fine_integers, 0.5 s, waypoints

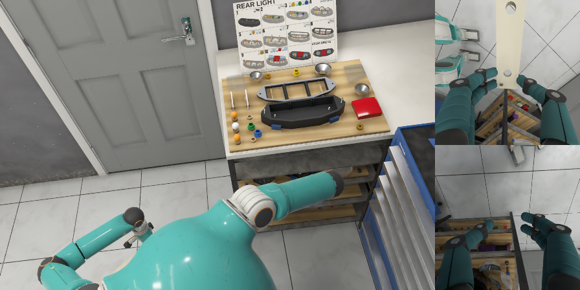R 208 -317 606, 3 1 -100, 50 86 2, 45, tips 0 -32 145, 12 31 146, -12 31 146. L 374 40 658, 0 0 -100, 100 8 0, 29, tips 0 23 144, 12 -23 146, -12 -23 146. Base. Camera -404 37 2099, 55 -26 -79, -56 -82 -12
20806,-31736,60637,8141,30103,245,4543,0,-3191,14548,1151,3072,14635,-1152,3053,14639,37408,3991,65823,-21255,-23129,-55,2929,0,2311,14430,1151,-2336,14621,-1152,-2320,14604,0,0,0

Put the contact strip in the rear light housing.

20347,-31434,64749,8100,30242,393,4595,0,-3251,14548,1152,3082,14630,-1152,3062,14634,36987,3925,69604,-21096,-23146,377,1475,0,-863,12838,1151,346,13441,-1152,361,13523,-6,-10,0
